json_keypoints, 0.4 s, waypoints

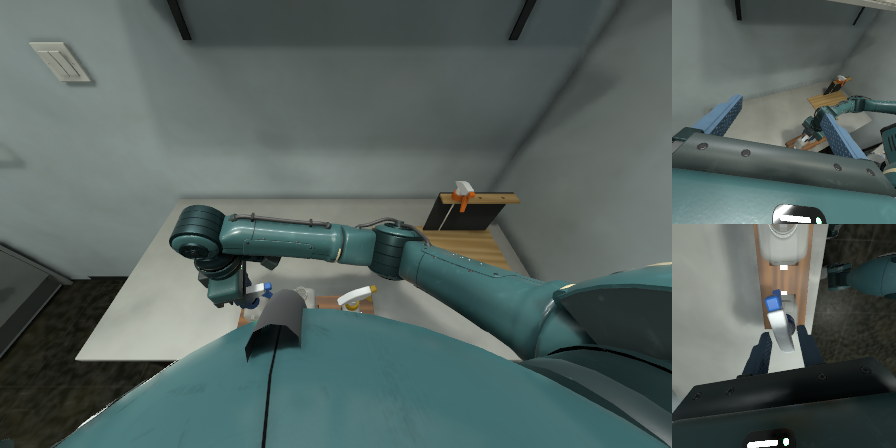R 336 136 199, 0 1 -100, -100 -5 0, 36. L 343 399 619, 65 -63 -42, -70 -71 -1, 110. Base. Head -11 50. Camera 105 -15 656, 64 -13 -76, -19 -98 0
{"right": {"points": [335.5, 134.9, 319.1, 363.8, 137.0, 199.2, 307.6, 134.1, 199.0]}, "left": {"points": [265.0, 475.0, 670.0, 297.2, 352.9, 618.3, 388.5, 445.4, 620.2]}, "base": [0.0, 0.0, 0.000], "head": [-0.196, 0.866]}

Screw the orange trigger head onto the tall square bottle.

{"right": {"points": [347.6, 93.8, 364.8, 374.5, 103.3, 244.9, 321.0, 85.5, 244.8]}, "left": {"points": [264.8, 474.9, 670.4, 297.0, 352.8, 618.6, 388.3, 445.3, 620.5]}, "base": [-0.1, 0.1, 0.000]}
